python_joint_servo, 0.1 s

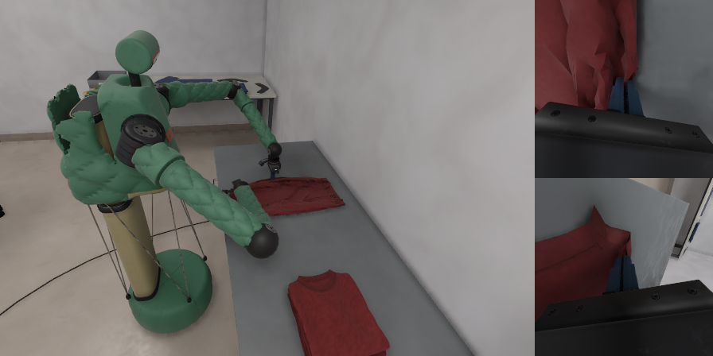R joints 63 39 -108 124 44 -24 81, 467 83 831, 0 78 -62, -29 59 75, 2. L joints 83 42 -114 106 75 -63 68, 698 181 817, 0 0 -100, 0 100 0, 4. Torso joints 777. Base. Camera 317 -1151 1814, 21 79 -58, 98 -21 5
right.servo_j([1.100, 0.685, -1.886, 2.163, 0.772, -0.410, 1.422])
right.gripper.move(0.002)
left.servo_j([1.449, 0.734, -1.997, 1.844, 1.317, -1.106, 1.190])
left.gripper.move(0.004)
torso.move(0.777)
base.move(0.000, 0.000, 0.000)

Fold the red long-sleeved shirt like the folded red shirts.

right.servo_j([1.101, 0.685, -1.887, 2.163, 0.774, -0.409, 1.422])
right.gripper.move(0.000)
left.servo_j([1.446, 0.729, -1.996, 1.842, 1.316, -1.106, 1.194])
left.gripper.move(0.001)
